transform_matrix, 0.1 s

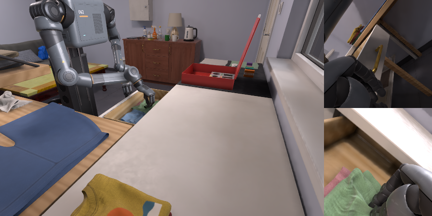R 452 32 693, 0 1 -100, 100 -2 0, 0, tips 15 40 124, 24 49 125, 6 51 125, -13 48 121. L 250 109 678, 32 -21 -92, -34 89 -32, 10, tips 16 -33 124, 25 -60 125, 6 -61 125, -14 -61 121. Base. Camera 900 -874 1199, -33 82 -47, 93 37 0
right matrix: 0.018 1.000 -0.002 0.452 1.000 -0.018 0.005 0.032 0.005 -0.002 -1.000 0.693; gripper: 0.000; thumb: 0.015 0.040 0.124; index: 0.024 0.049 0.125; middle: 0.006 0.051 0.125; ring: -0.013 0.048 0.121
left matrix: -0.884 -0.339 0.322 0.250 -0.416 0.886 -0.207 0.109 -0.215 -0.317 -0.924 0.678; gripper: 0.010; thumb: 0.016 -0.033 0.124; index: 0.025 -0.060 0.125; middle: 0.006 -0.061 0.125; ring: -0.014 -0.061 0.121
base: 0.000 0.000 0.000

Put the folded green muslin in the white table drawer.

right matrix: 0.018 1.000 -0.002 0.454 1.000 -0.018 0.005 0.030 0.005 -0.002 -1.000 0.693; thumb: 0.022 0.078 0.103; index: 0.022 0.027 0.113; middle: 0.006 0.039 0.119; ring: -0.012 0.048 0.121
left gripper: 0.011; middle: 0.006 -0.060 0.124
